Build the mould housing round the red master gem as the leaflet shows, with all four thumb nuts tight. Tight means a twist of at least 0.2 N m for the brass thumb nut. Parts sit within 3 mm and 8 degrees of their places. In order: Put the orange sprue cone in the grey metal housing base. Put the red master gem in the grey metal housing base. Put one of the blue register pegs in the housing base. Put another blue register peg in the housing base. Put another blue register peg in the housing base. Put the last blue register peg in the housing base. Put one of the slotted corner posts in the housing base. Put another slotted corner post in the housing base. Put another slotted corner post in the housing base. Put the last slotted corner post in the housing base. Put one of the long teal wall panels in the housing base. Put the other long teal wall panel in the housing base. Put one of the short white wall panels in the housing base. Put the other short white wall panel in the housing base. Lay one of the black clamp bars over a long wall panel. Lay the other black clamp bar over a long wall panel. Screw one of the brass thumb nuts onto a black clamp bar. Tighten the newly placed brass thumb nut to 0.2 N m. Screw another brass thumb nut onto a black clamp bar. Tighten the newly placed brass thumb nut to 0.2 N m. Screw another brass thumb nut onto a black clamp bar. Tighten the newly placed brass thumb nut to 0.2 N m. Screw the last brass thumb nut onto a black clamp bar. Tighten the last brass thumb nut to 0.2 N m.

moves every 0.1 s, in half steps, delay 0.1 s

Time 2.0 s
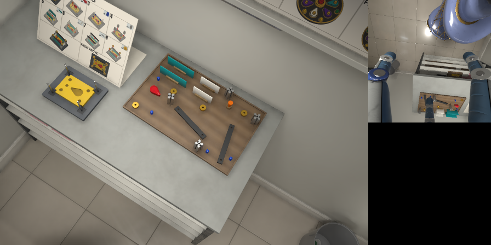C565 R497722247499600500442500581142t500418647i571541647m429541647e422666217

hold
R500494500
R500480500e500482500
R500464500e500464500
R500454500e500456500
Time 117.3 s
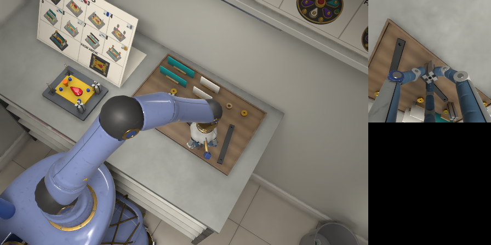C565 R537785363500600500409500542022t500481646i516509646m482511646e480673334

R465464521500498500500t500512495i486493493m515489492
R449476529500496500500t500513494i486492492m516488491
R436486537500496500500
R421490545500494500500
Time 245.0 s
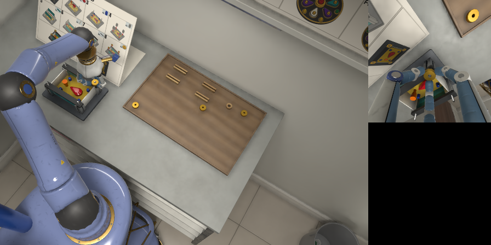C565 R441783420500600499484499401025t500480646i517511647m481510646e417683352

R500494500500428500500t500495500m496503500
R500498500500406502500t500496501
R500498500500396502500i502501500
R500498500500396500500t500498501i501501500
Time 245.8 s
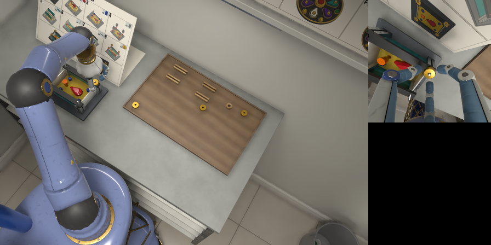C565 R440782419500600499593499463037t500473646i523513647m477513646e428677352

R500498498500396500500e522494501
R500500498500396502500
R500500500500394502500
R500500500500394500500
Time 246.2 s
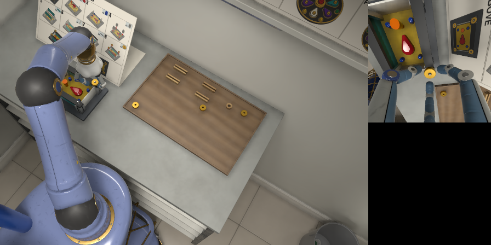C565 R440782419500600499595500532037t500473646i523513647m477513646e434676352

R500500500500396500500
R500498500498396500500
R502498500498396502500
R500500500500394502500
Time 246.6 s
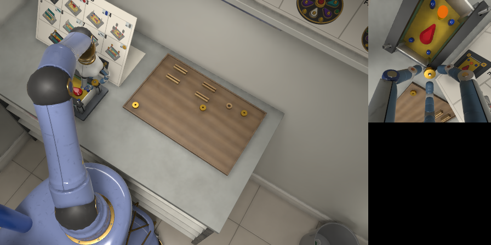C565 R440782419501600499533501594037t500473646i523513647m477513646e440675352

R500500500500394502500
R500498500500394500500
R500498500500394500500
R500500500500396502500
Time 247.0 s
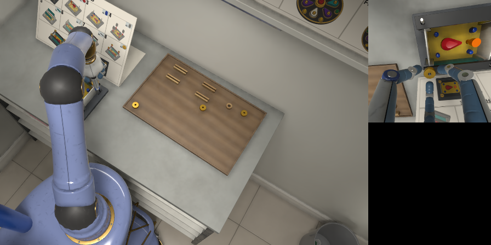C565 R440782419501600499454501589037t500473646i523514647m477513646e447675353

R500500500500396502500
R500500500500396500500e520502501
R500500498500394500500
R500500498500396500500
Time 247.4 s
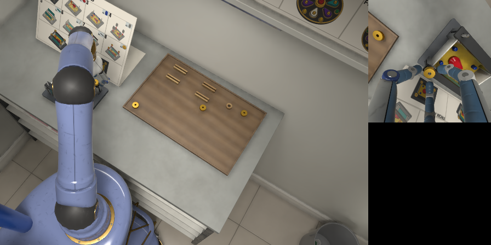C565 R440782419500600499404501528037t500473646i523514647m477513646e453675353

R500500500500396502500
R500500500500396502500
R500500500500394500500
R500500500500394500500
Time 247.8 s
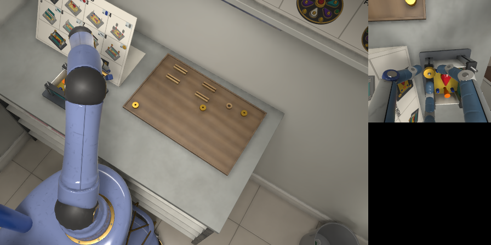C565 R440782419500600499413499450037t500473646i523514647m477513646e459677354

R500498500500394502500
R502498500500402502500
R500500500502440500500
R500500500502480500500
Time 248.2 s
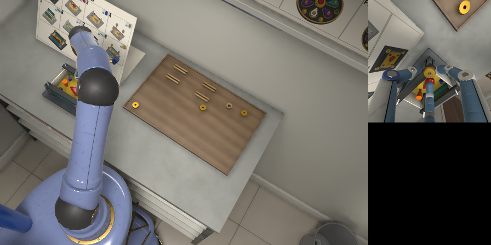C565 R440782419500600498467499406037t500473646i523514647m477513646e466679355

hold
hold
R500502500t500502500i498498500m501499500
R500506498t500504500i496497500m503498500
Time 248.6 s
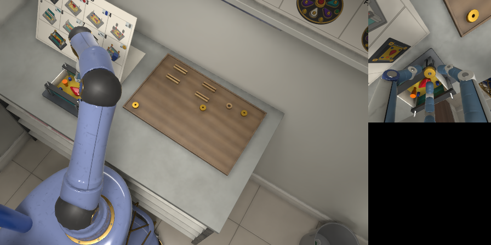C565 R440782419500600499484499401037t500473646i523514647m477513646e466679355

R502508498500502500500t500504500
R502506500500506500500t500504500i495498500m503498500
R500502500500520500500t500504500i496498500m503498500
R500500500500536500500t500504500m503498500
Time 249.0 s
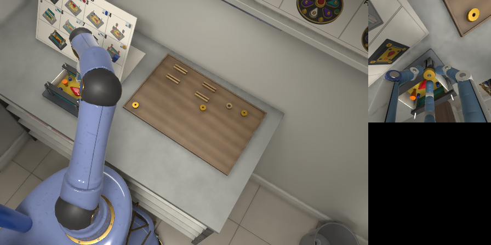C565 R441784419500600499482499402029t500478646i519511647m480512646e466680355

R500500500500566500500m504498500
R500500500498594500500t500508496i489494494m510495495
R500500500498604500500t500516492i478488487m520488488
R500500500500606498500t500519490i475487484m522486485
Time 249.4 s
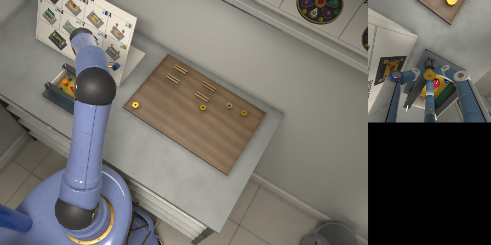C565 R441784419500600499438499422023t500480646i517509647m483510646e463678355

R500498500500608498500t500516491i477488485m520487487
R500498500500606498500t500516492i477488486
R500498500500608500500m519488488
R500498500500608500500m520487487e464494497
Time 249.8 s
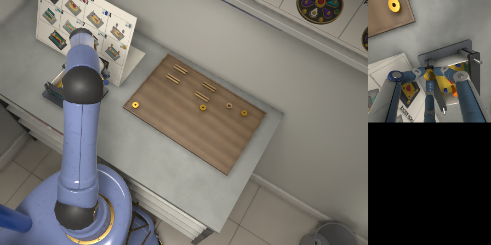C565 R441784419500600499400500492020t500482645i516509646m484510645e456677354

R500498500500608498500
R500498500500608498500
R502498500500606500500
R502498500500606500500
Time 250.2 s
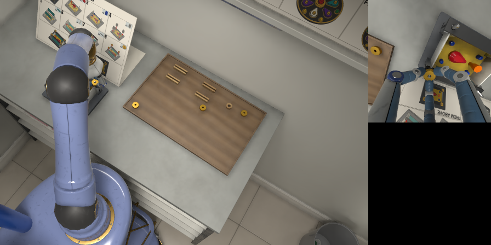C565 R440784419500600499427501568020t500482646i515509646m484509645e448675353

R502498500500608500500
R502498500500606498500
R502498500500606498500m520489488
R502498500500608500500
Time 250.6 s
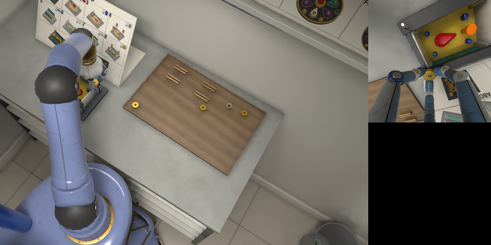C565 R440784419500600499500501600020t500482646i515509646m484509645e442675353

R502498498500608500500
R502498498500606498500
R502498498500606498500
R502498498500606500500i478489487
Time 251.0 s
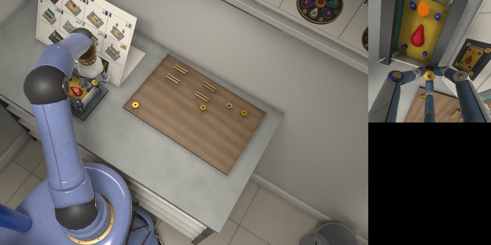C565 R440784420500600499574501568020t500482646i515508646m484509645e436676353

R502498498500608500500
R502498498500608498500
R502498498500608498500
R502498498500608498500e462512498
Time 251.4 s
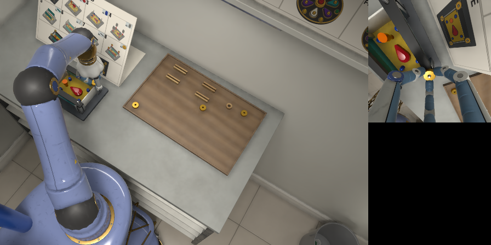C565 R440784420500600499600500492020t500482646i515509646m484509645e430677352

R502498498500606500500
R500498498500606500500
R500498498500608498500
R500498498500608498500
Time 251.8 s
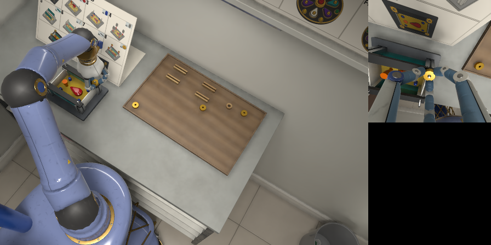C565 R441784420500600499570500428020t500482646i515509646m483509645e423680352

R500498498500606498500t500516492i480489488m519489489
R502498498500600500500
R502498500500562500500
hold
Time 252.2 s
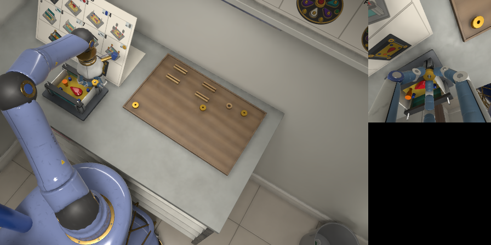C565 R441784419500600499495499400020t500482646i515509646m483509645e416683352

hold
hold
Rt500508497i490494495m510494495
Rt500499500i500499500m501500500
R500496500500494500500i501500500m499500500
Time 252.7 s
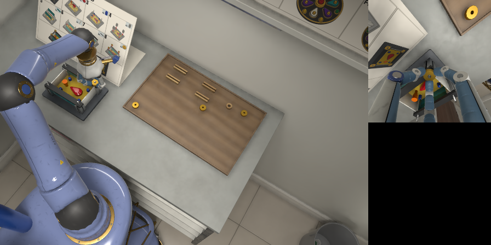C565 R441784419500600499477499403020t500482646i515509646m483509645e416684352

R500494500500486500500t500498500i501501500m499501500
R500494500500472500500i501501499m499501499
R498494498500454500500t500498499i502501499m499501499
R498496498500428500500t500495500i506503500m496503500
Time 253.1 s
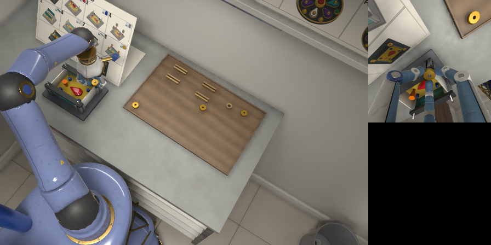C565 R441783420500600499485499401025t500480646i517510646m481510646e417683352

R500498500500406500500t500495501
R500498500498396502500t500496501m497502501
R500498500498394502500
R500500500500394500500i501500500e524490500
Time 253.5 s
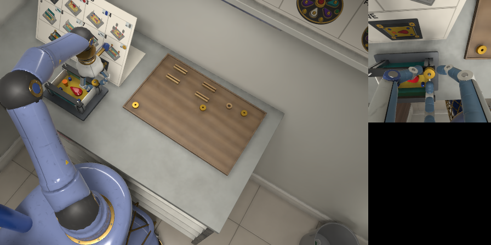C565 R440783419500600499552499415035t500474646i522513646m477513646e422680352

R500498500500396502500t500499500
R500500500500396502500
R500500500500394502500
R500498500500394502500
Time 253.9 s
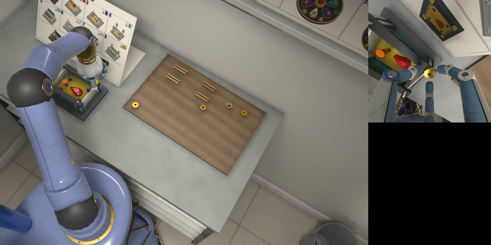C565 R441783419500600499598499479037t500473647i523513646m477513646e428677352

R500498500500396500500
R500500500500396500500
R500500500500396502500
R500500500500394502500
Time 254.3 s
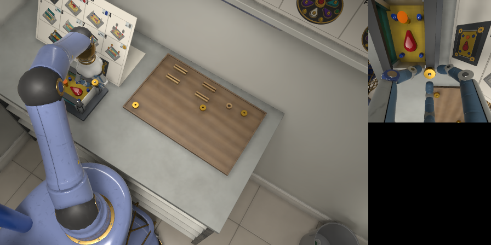C565 R440783419501600499588500548037t500473647i523513646m477513646e435676352

R500500498500396502500
R500498498500396500500
R500498500500394500500
R500498500498394502500e522500503
